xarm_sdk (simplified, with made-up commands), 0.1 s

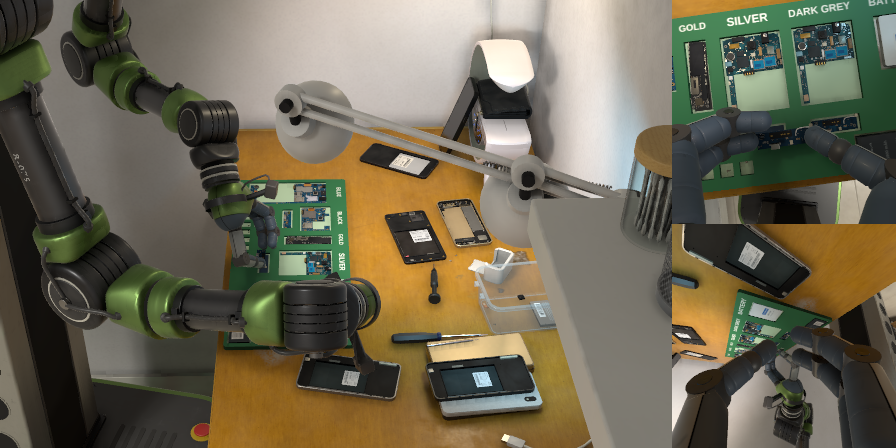R 468 -182 123, -37 54 -76, -75 -66 -10, 12, tips 0 -15 146, 12 14 147, -12 14 147. L 324 54 38, 45 6 -89, 1 -100 -6, 32, tips 0 25 129, 12 -18 128, -12 -28 131. Base. Camera 697 -1216 1054, -16 80 -58, 98 20 0
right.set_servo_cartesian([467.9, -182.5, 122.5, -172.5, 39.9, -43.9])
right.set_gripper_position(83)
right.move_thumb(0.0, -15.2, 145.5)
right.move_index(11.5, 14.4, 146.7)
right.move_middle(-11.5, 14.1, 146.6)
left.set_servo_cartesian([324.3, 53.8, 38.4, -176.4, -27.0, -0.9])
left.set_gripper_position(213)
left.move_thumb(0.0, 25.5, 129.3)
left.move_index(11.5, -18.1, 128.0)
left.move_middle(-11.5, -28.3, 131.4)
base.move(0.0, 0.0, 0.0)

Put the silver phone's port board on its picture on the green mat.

right.set_servo_cartesian([471.3, -181.8, 128.2, -171.6, 40.7, -43.0])
right.set_gripper_position(80)
right.move_thumb(0.0, -15.0, 145.4)
right.move_index(11.5, 14.9, 146.9)
right.move_middle(-11.5, 13.7, 146.5)
left.set_servo_cartesian([321.4, 77.4, 38.0, -176.1, -27.6, -1.6])
left.set_gripper_position(114)
left.move_thumb(0.0, 18.1, 126.4)
left.move_index(11.5, -18.8, 127.9)
left.move_middle(-11.5, -15.5, 126.4)
base.move(-0.1, -0.1, 0.0)
